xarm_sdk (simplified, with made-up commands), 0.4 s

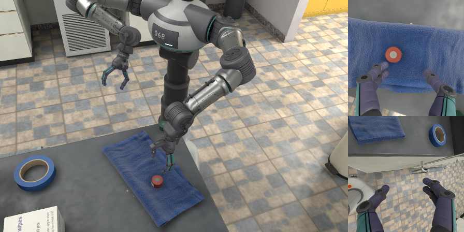R 337 -57 132, 58 -1 -82, 66 -58 47, 52, tips 0 -32 96, 8 31 97, -8 32 97. L 471 230 65, 32 -12 -94, -34 -94 0, 54, tips 0 33 96, 8 -32 97, -8 -32 97. Camera 912 513 792, -61 -34 -71, -54 84 6
right.set_servo_cartesian([336.6, -56.6, 131.9, 150.0, -19.2, 59.7])
right.set_gripper_position(535)
right.move_thumb(0.0, -32.2, 95.7)
right.move_index(7.6, 31.3, 96.7)
right.move_middle(-7.6, 31.6, 96.8)
left.set_servo_cartesian([471.4, 229.8, 65.3, 179.8, -20.0, -20.1])
left.set_gripper_position(550)
left.move_thumb(0.0, 32.8, 95.5)
left.move_index(7.6, -32.4, 96.7)
left.move_middle(-7.6, -32.1, 96.7)

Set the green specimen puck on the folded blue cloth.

right.set_servo_cartesian([336.4, -56.5, 131.9, 150.0, -19.2, 59.7])
right.set_gripper_position(534)
right.move_thumb(0.0, -32.4, 95.7)
right.move_index(7.6, 31.6, 96.7)
right.move_middle(-7.6, 31.9, 96.8)
left.set_servo_cartesian([385.5, 182.4, 71.5, 179.7, -20.0, -20.6])
left.move_thumb(0.0, 33.0, 95.5)
left.move_index(7.6, -32.7, 96.7)
left.move_middle(-7.6, -32.6, 96.6)
